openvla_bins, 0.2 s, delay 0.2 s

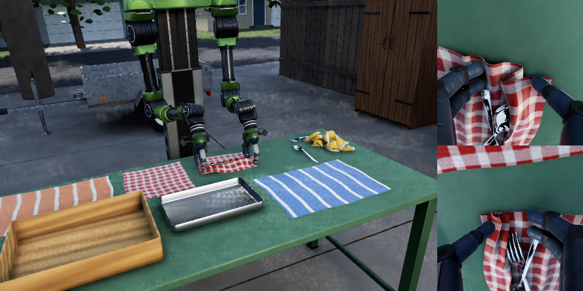R -78 83 1465, 5 92 38, -32 -35 88, 39, tips 0 -28 145, 12 29 146, -12 29 146. L 154 60 1535, 4 92 39, 35 36 -87, 59, tips 0 36 145, 12 -40 147, -12 -41 147. Base. Camera 673, -5 -92 -39

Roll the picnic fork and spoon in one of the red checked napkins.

128 129 129 128 128 128 42 128 132 127 128 125 127 128 125 127 128 128 128 128 128 128 117 128 128 128 128 128 128 128 128 128 128 128 128
